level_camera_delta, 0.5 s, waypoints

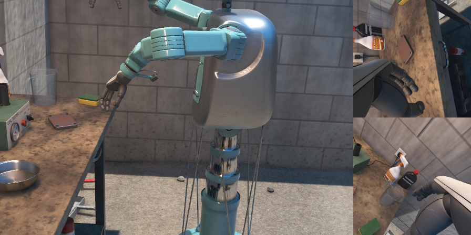R -290 200 1909, 0 100 0, -100 0 2, 96, tips 15 -12 123, 21 106 124, 4 106 125. L -213 511 1481, -21 84 -50, 72 -21 -66, 22, tips 16 -31 123, 21 -66 124, 4 -70 125. Camera 799, 2 34 94, 100 -5 0

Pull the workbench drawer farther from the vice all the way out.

R500500500 L519575537459555501513t499509502i500494501m500498501
